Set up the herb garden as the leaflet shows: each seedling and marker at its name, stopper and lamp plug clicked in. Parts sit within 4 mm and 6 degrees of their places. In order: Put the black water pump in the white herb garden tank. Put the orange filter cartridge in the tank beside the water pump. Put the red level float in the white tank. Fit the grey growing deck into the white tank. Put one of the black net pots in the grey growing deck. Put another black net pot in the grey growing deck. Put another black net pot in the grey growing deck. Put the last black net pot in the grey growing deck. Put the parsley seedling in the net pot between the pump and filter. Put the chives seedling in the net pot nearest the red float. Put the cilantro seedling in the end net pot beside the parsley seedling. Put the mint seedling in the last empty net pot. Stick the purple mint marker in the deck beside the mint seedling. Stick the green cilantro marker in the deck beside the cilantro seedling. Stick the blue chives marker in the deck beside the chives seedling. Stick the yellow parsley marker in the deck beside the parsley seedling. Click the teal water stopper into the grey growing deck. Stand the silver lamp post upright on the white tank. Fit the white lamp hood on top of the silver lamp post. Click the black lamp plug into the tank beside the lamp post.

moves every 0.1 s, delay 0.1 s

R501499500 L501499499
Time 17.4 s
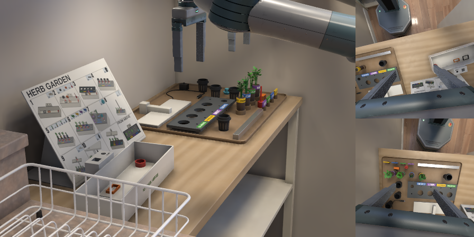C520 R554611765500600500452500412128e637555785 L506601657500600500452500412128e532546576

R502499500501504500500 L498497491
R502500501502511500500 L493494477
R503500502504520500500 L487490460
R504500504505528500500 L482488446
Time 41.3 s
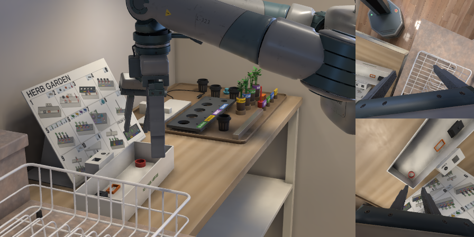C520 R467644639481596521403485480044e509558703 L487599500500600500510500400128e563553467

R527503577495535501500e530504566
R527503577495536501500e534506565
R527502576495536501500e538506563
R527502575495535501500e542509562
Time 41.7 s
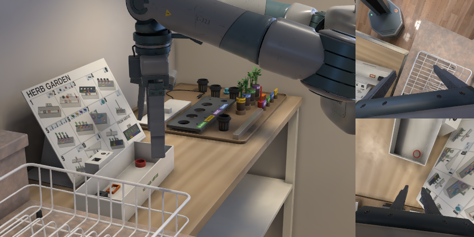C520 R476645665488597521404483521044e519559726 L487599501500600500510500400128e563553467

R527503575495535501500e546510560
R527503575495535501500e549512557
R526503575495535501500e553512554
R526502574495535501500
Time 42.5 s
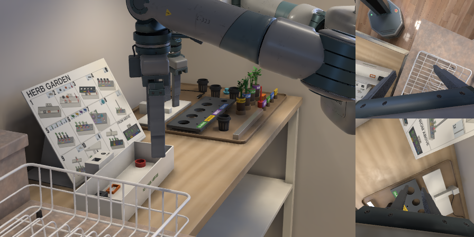C520 R492647714499599513450488586044e554568764 L487599501500600500510500400128e563554468

R525503574495535502500
R525502574495535502500
R525502573495534501500
R524502570496533501500
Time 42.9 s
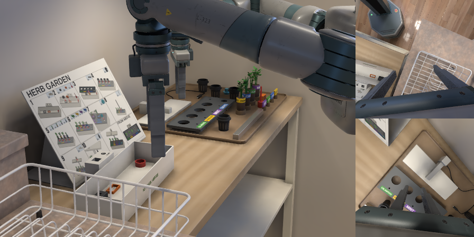C520 R500648738500600506488494599044e575575774 L487599501500600500510500400128e563554468

R521502560497529501500
R516501548498523501500
R511500529499514501500
R506499514
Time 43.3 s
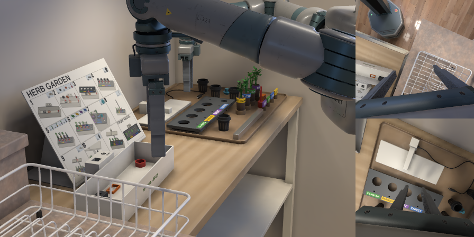C520 R507649760501600501522499597044e590580778 L487599501500600500510500400128e562554468

hold
hold
R501499499500500500500
hold
hold
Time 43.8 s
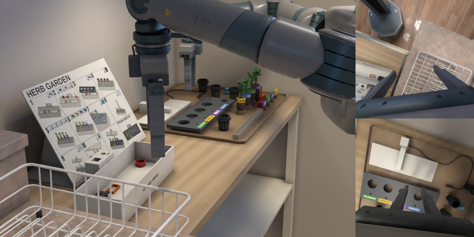C520 R508649763500600500528500596044e592581779 L487599501500600500510500400128e562554468

R501496499 L501497499
R501490499e497490499 L501491499e498491501
R501483499e497482499 L501484499e498484501
R501479499e497478499 L502480500e498479501
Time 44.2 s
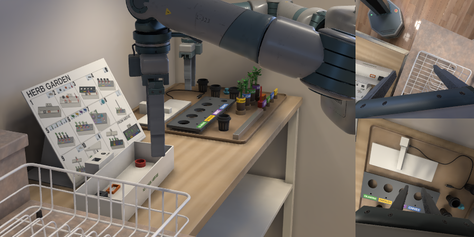C520 R508648763500600500528500596044e592580779 L487598501500600500510500400128e562553468

R501484500e497483499 L502484500e498484501
hold
hold
hold
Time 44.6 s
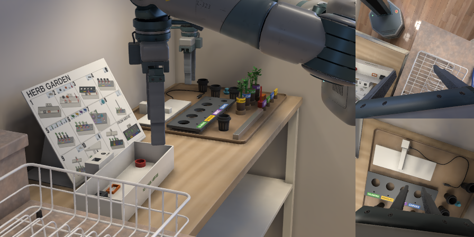C520 R508643763500600500528500596044e592575779 L487593501500600500510500400128e562547468

R501498499 L501499499
hold
hold
B500501499
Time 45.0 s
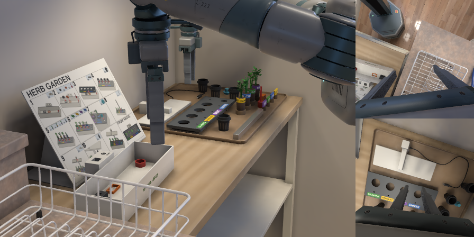C520 R508643763500600500528500596044e592574779 L487593501500600500510500400128e562547468

B500510490
B500525474
B501540458
B501546451
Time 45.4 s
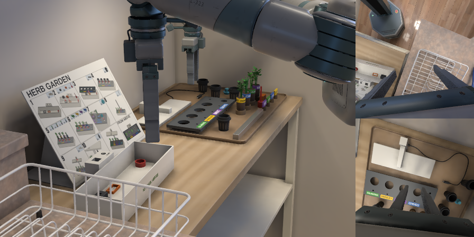C520 R511644764500600500530500595044e598574776 L485592502500600500508500400128e558547466

B501544454
B500532467
B500515484
hold
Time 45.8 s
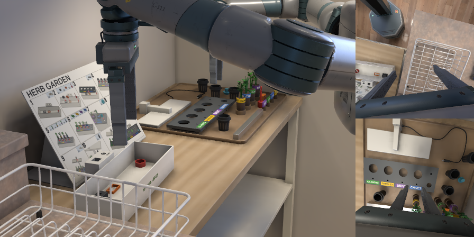C520 R534642758500600501543499590044e619574761 L472593502500600501494501400128e541547459

hold
hold
hold
hold
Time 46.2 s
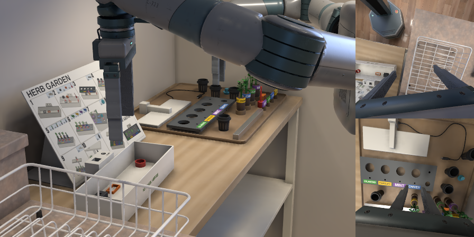C520 R535644761500600500544500590044e620575761 L471593506500600500493500400128e540547459

hold
hold
hold
hold
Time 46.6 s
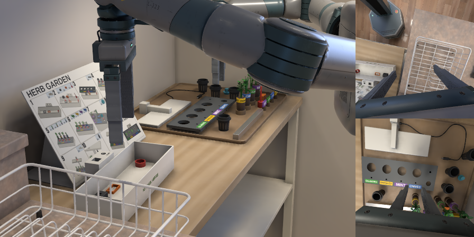C520 R535643759500600500543500590044e620574761 L471593504500600500493500400128e540547459

hold
hold
hold
R507486502
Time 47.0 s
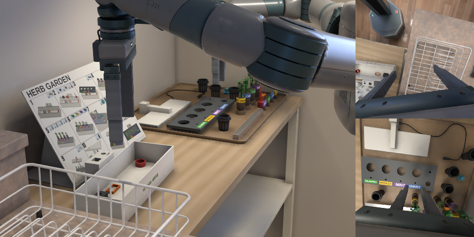C520 R535643759500600500544500590044e620574761 L471593504500600500493500400128e540547459

R514473507500500500506
R529467516
R542471524
R554481531
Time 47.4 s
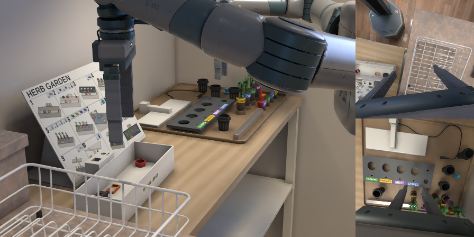C520 R538637762500600500543500590050e624575761 L471593504500600500493500400128e540547459

R560489534
R562495536e548521491
R563499536
R562503536e546511488
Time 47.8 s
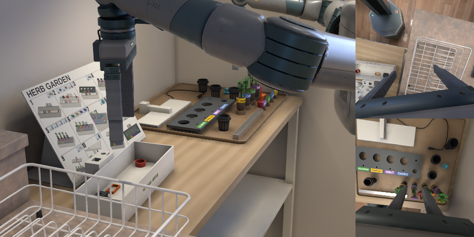C520 R557632773500600500543500590050e640581759 L471593504500600500493500400128e540547459

R561509534e544498488
R552520529
R541531523
R524543514
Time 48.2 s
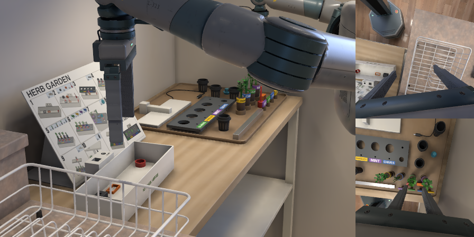C520 R576635784500600499544501590050e655583755 L471593504500600500493500400128e540547459

R512550507e509504496
R504551501e504504498
R502545500e501505499
R502530499
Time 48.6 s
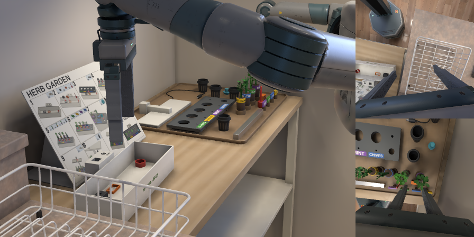C520 R582648788500600500543500590050e659584753 L471593504500600500493500400128e540547459

hold
hold
hold
hold
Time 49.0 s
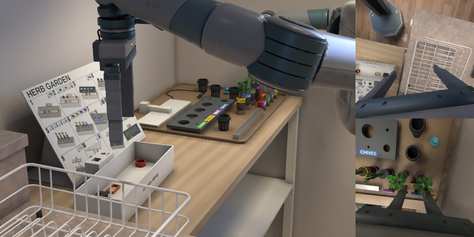C520 R582658788500600500543500590050e660584753 L471593504500600500493500400128e540547459

hold
hold
R500499498
R500499497
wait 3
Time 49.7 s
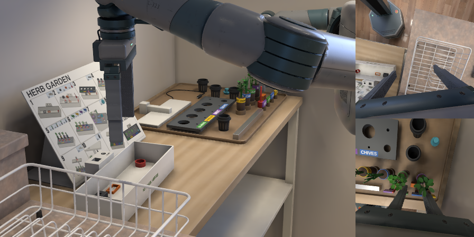C520 R582658788500600500544500590050e660584753 L471593504500600500493500400128e540547459

hold
R501511500500501500500
R501523501500502500500
R501528501
R501523501e496504501
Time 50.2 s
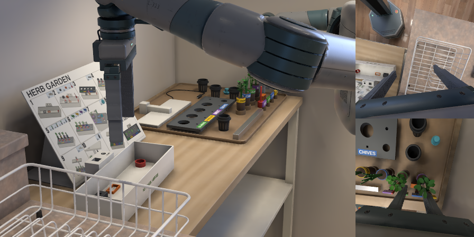C520 R582661787500600500544500590050e659584753 L471593504500600500493500400128e540547459

R501513500e499503500
hold
R501501499
hold
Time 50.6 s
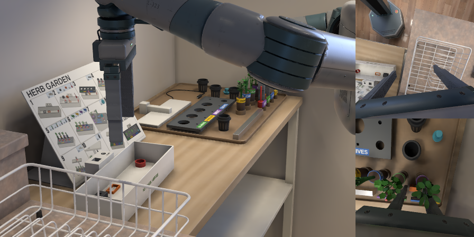C520 R582668788500600500545500589050e658585753 L471593504500600500493500400128e540547459

hold
R500499499500500500480
hold
hold
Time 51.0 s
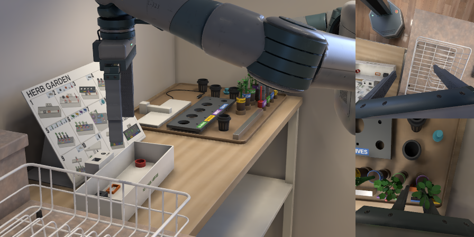C520 R582668788500600500545500589038e658585753 L471593504500600500493500400128e540547459

hold
hold
R501498499501500500494
hold
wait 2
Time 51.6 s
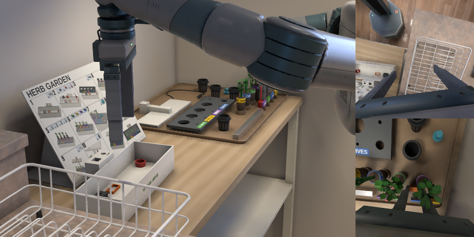C520 R582668788500600500545499589035e658585753 L471593504500600500493500400128e540547459

R501483499
R501466499
R501450499e503498499
R501443499e500499500
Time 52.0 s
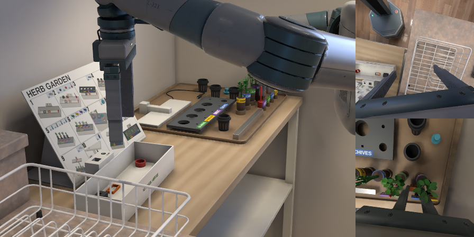C520 R582662788500600501545499589035e659584753 L471593504500600500493500400128e540547459

R501440499
R501440498
R498442492
R494446482e493486504
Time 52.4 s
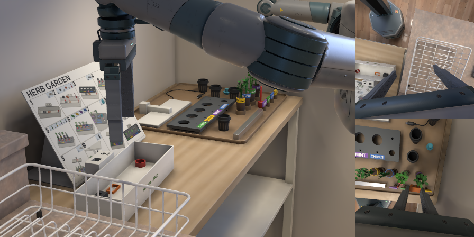C520 R582643788500600501545499589035e660583753 L471593504500600500493500400128e540547459

R485458465499499500500
R477472448e490483505
R469487433e483484507
R465498423499499500500e477486508
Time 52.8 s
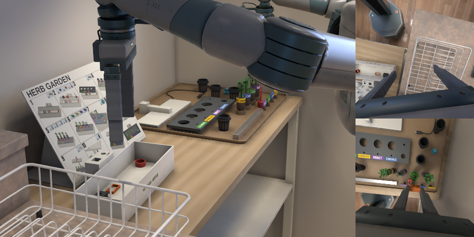C520 R578630779500600501545499589035e658579754 L471593504500600500493500400128e540547459

R463505418499499500500e471493509
R463507416499498500500e462496511
R462508416
R462509416
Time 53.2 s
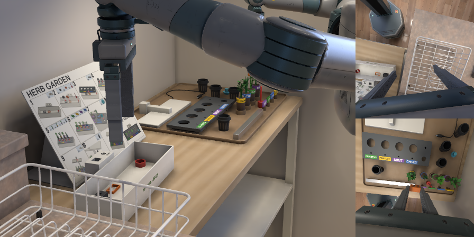C520 R564631750500600501543499590035e650576757 L471593504500600500493500400128e540547459

R462510417499499500500
R461509417
R460509418499498501500
R458509418
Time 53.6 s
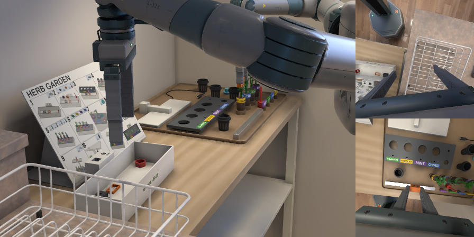C520 R551634724501600502542498591035e630574761 L471593504500600500493500400128e540547459

R456509419498498501500e404496492 Le499500501
R455509420
R453508421499499500500
R453509422499499500500
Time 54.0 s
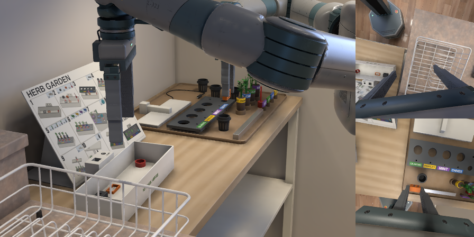C520 R537637698500600501541499591035e600573759 L471593504500600500493500400128e540547459

R451509423e402501459
R450509424499498501500e409501453
R449508425e415501448
R448508426e421503443
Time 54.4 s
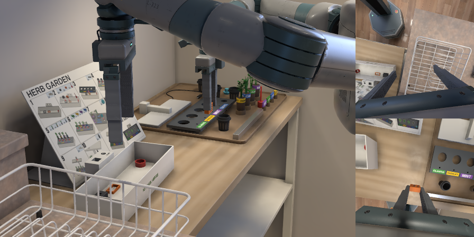C520 R520640673501600501539499592035e567573747 L471593504500600500493500400128e540547459

R446508428500499501500e427505439
R444508429e432505434
R443509431500498501500e440506432
R442509432
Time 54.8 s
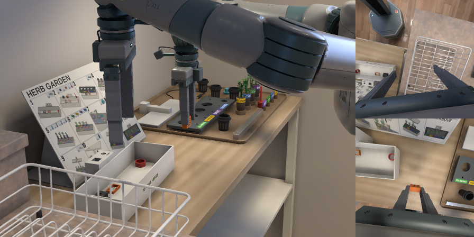C520 R505643651501600501538499592035e542574727 L471593504500600500493500400128e540547459

R441509433
R440508433499499502500
R440508434499499502500
R440508434
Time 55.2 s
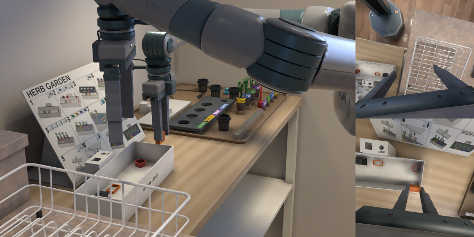C520 R485646629502600501537499593035e525576703 L471593504500600500493500400128e540547459

R440510435500498502500
R441512436
R446519443
R455526453
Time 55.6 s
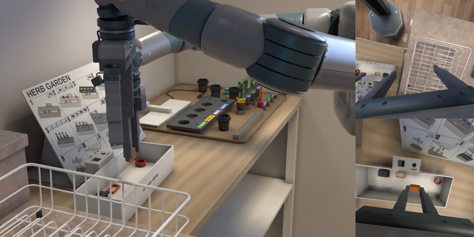C520 R465650606502600501535499594035e515578675 L471593504500600500493500400128e540547459

R470532470
R483533485
R493525497
R497513502
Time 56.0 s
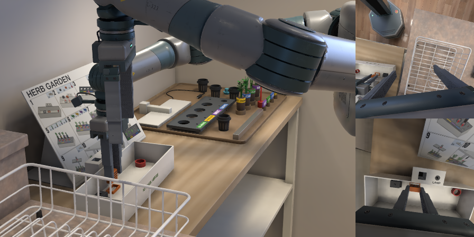C520 R453661593501600501535499594035e513584653 L471593503500600500493500400128e540547459

hold
hold
hold
hold
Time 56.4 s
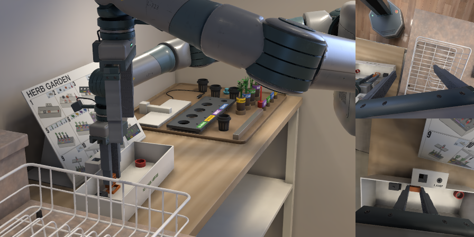C520 R453663593500600501535500594035e514586652 L471593504500600500493500400128e540547459

hold
R502499503
R502499504
hold
hold
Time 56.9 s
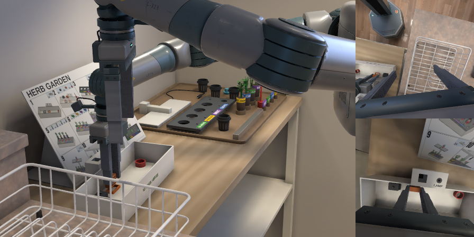C520 R453663593500600501535499594035e513586653 L471593504500600500493500400128e540547459

hold
hold
R503499500499499499500
R504500499
R505501498
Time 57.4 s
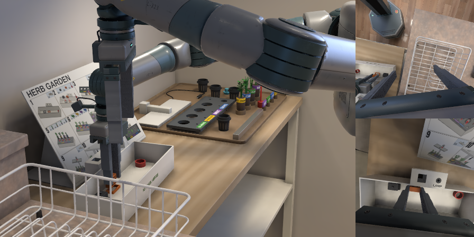C520 R453663594500600500535500594035e513586653 L471593504500600500493500400128e540547459

R505502498500499500500
R505503499500499500500
R503504500
R502505501
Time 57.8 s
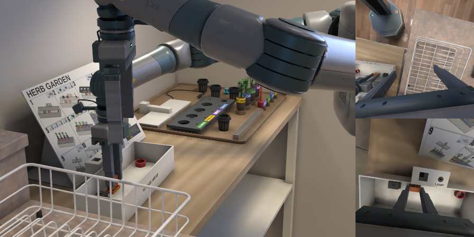C520 R454664593501600500534500594035e514587653 L471593504500600500493500400128e540547459

R501506501
R502505501
hold
hold
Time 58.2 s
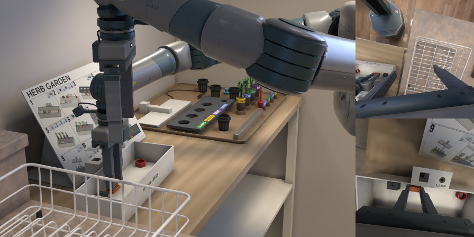C520 R454666593501600500533500594035e514588653 L471593504500600500493500400128e540547459

R502499501500500500510
R502499501500500500508
hold
R501498501
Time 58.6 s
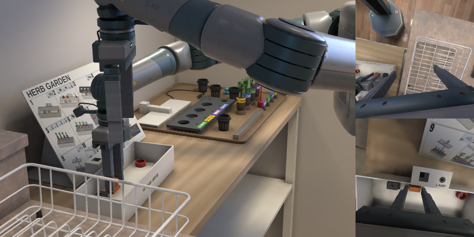C520 R454666593501600500533500594043e514588653 L471593504500600500493500400128e540547459

hold
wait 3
R501483501
R501467501
R502451502
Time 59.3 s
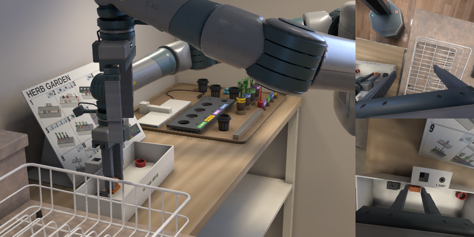C520 R454665593501600500533500594043e514587653 L471593504500600500493500400128e540547459

R505446506499500500481
R512449517
R520455530
R532466547500501499500
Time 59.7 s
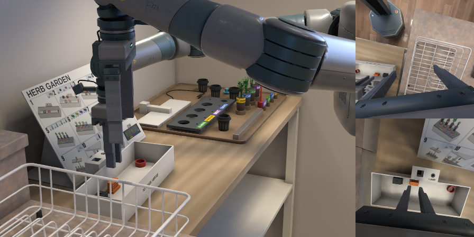C520 R455651593500600500533500594026e513578658 L471593504500600500493500400128e540547459

R541476560
R547484569
R551490572500501499500
R552493574
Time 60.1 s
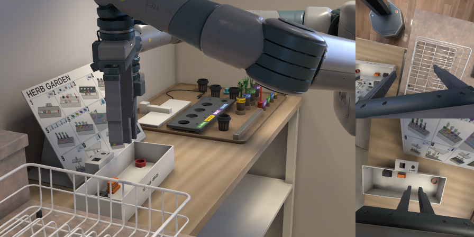C520 R466640611500600499534501594024e516573681 L471593504500600500493500400128e540547459

R552494574e536495578
R552494575500501499500
R552494575
R552494575
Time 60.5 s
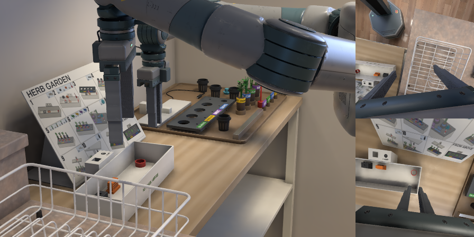C520 R483638635499600499535501594024e528571708 L471593504500600500493500400128e540548459

R552494574500501498500
R552495574
R552495574501501499500
R552495575501501499500e570498554
